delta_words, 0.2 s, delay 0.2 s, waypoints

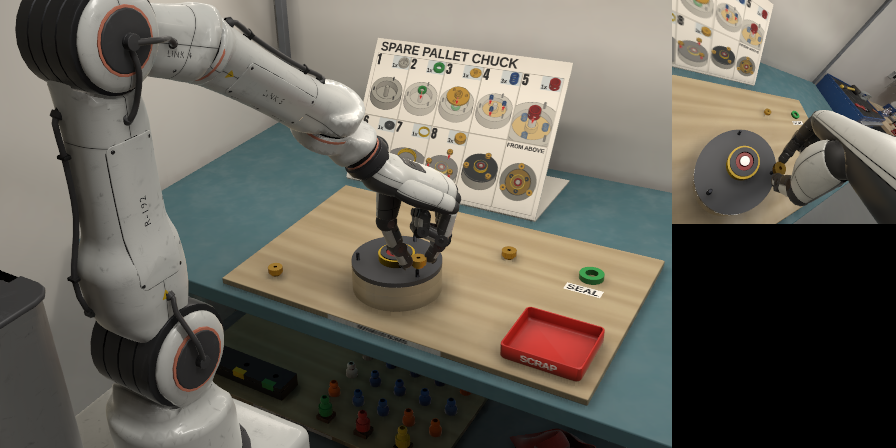R 88 668 1090, 0 100 0, 97 0 26, 8, tips 20 47 176, 22 88 177, 9 64 89, -14 61 79, -31 60 72. Base. Camera 776, -3 49 87, 100 6 0

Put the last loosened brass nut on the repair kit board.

R left 1 up 8 away 9 tipaway 0 close 8t500507498i501495499m500500500r500500500l501500500 B500500500
